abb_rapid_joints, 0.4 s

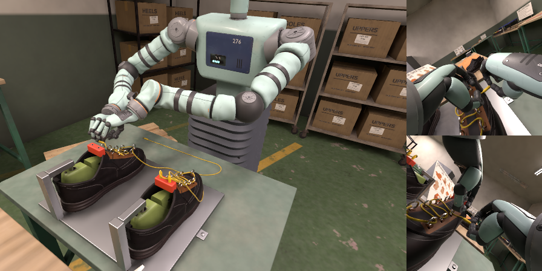R joints 28 52 -41 105 -25 -30 103, 574 -192 107, 66 31 -68, 68 13 72, 0, tips 15 33 90, 16 43 91, 6 38 53. L joints 70 6 -65 76 24 -80 117, 565 -159 122, 35 -31 -88, -93 -3 -36, 5, tips 14 -27 90, 15 -53 91, 6 -36 62. Torso joints 243. Base. Camera 927 361 491, -76 -41 -50, -50 86 6
T_ROB_R: MoveAbsJ [28.0,51.9,-40.9,105.3,-25.3,-29.8,102.6], vmax, fine, tool0;
T_ROB_R: g_MoveTo 0.0;
T_ROB_R: Set_thumb [14.7,33.2,90.4];
T_ROB_R: Set_index [15.9,43.4,91.5];
T_ROB_R: Set_middle [5.9,37.5,53.1];
T_ROB_L: MoveAbsJ [69.8,5.6,-65.4,75.7,24.4,-80.2,116.6], vmax, fine, tool0;
T_ROB_L: g_MoveTo 5.1;
T_ROB_L: Set_thumb [14.4,-26.7,90.2];
T_ROB_L: Set_index [14.8,-52.6,91.4];
T_ROB_L: Set_middle [5.7,-36.1,61.9];
Set_torso [242.7];
Set_base [0.0,0.0,0.0];

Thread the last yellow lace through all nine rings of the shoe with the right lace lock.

T_ROB_R: MoveAbsJ [28.0,51.9,-41.0,105.3,-25.3,-29.8,102.6], vmax, fine, tool0;
T_ROB_R: g_MoveTo 0.3;
T_ROB_R: Set_thumb [15.6,39.9,87.2];
T_ROB_R: Set_index [16.9,37.5,87.7];
T_ROB_R: Set_middle [5.8,37.5,53.7];
T_ROB_L: MoveAbsJ [70.7,1.8,-66.7,68.3,22.9,-77.2,116.1], vmax, fine, tool0;
T_ROB_L: g_MoveTo 4.9;
T_ROB_L: Set_thumb [14.3,-26.4,90.2];
T_ROB_L: Set_index [14.9,-52.6,91.5];
T_ROB_L: Set_middle [5.7,-36.4,61.7];
Set_base [-0.1,0.1,0.0];
